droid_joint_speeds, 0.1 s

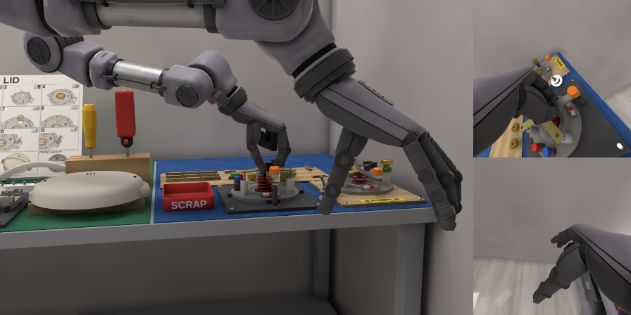R joints 28 -15 58 161 50 -170, 622 -8 113, 0 0 -100, 100 0 0, 96, tips 15 -12 123, 26 105 124, 5 106 125, -16 106 122, -40 102 103. L joints -16 17 95 -10 -44 41, 397 416 67, 7 2 -100, -89 -45 -7, 8, tips 15 -35 124, 21 -58 126, 5 -58 125, -12 -42 55, -28 -40 51. Torso joints 756. Base. Camera 627 -523 253, -30 94 -17, 95 30 -1

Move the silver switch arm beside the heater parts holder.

[0.00, 0.00, 0.00, 0.00, 0.00, 0.00, 0.00, 0.000, 0.000, 0.000, 0.000, 0.000, 0.000, 0.000, 0.000, 0.000, 0.000, 0.000, 0.000, 0.000, 0.000, 0.000, -0.01, 0.03, 0.07, 0.03, -0.06, -0.01, 1.00, 0.000, 0.000, 0.000, 0.000, 0.000, 0.000, 0.000, 0.000, 0.000, 0.000, 0.000, 0.000, 0.000, 0.000, 0.000, 0.000, 0.000, 0.000, 0.00]
